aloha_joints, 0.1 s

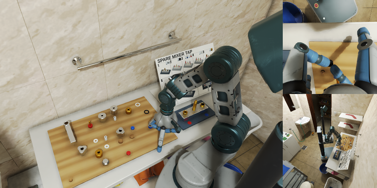R joints 114 -104 15 135 0 30 -23, 265 -200 39, 0 0 -100, 98 22 0, 8, tips 0 -13 127, 103 0 153, 0 14 127, -103 0 154. Torso joints 595. Base. Camera 55 463 916, 34 -66 -67, -88 -47 2
[1.985, -1.809, 0.256, 2.363, 0.001, 0.522, -0.394, 0.05, 0.000, -0.013, 0.127, 0.103, 0.000, 0.153, 0.000, 0.014, 0.127, -0.103, 0.000, 0.154, 0.595, 0.000, 0.000, 0.000]

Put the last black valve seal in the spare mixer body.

[1.994, -1.779, 0.252, 2.358, 0.000, 0.530, -0.433, 0.00, 0.000, -0.011, 0.126, 0.103, 0.000, 0.153, 0.000, 0.011, 0.125, -0.102, 0.000, 0.154, 0.595, 0.000, 0.000, 0.000]
